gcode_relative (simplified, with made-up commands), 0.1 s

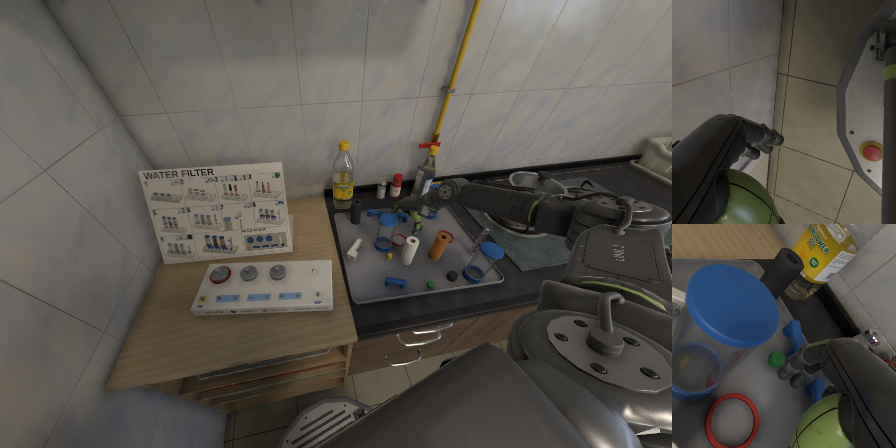R 497 -487 885, -1 -1 -100, 97 26 -1, 71, tips 15 4 125, 23 90 125, 6 90 125, -10 41 66, -21 39 60. L 28 256 488, -76 -24 -61, -39 -59 71, 96, tips 15 12 123, 21 -106 124, 4 -106 125, -13 -107 122, -28 -104 102. Base. Head -25 45. Camera 95 -36 1443, 64 -30 -71, -42 -91 0

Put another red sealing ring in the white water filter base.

T1 G91 G1 X-4.2 Y5.7 Z-6.2 A0.0 B0.0 C0.0 S71.9
